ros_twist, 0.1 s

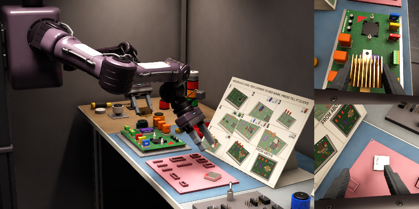R 528 -415 106, 39 -48 -79, -78 -63 -1, 60. L 472 29 110, 5 -64 -77, -100 -8 0, 50. Base. Camera -169 -1740 643, 35 90 -26, 93 -37 0

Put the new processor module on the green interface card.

right_twist: {linear: {x: -0.025, y: -0.132, z: -0.085}, angular: {x: -0.02, y: 0.01, z: -0.50}}
right_gripper: {position: 0.060}
left_twist: {linear: {x: 0.000, y: 0.000, z: 0.000}, angular: {x: 0.00, y: 0.00, z: 0.00}}
left_gripper: {position: 0.035}
cmd_vel: {linear: {x: 0.000, y: 0.000}, angular: {z: 0.00}}
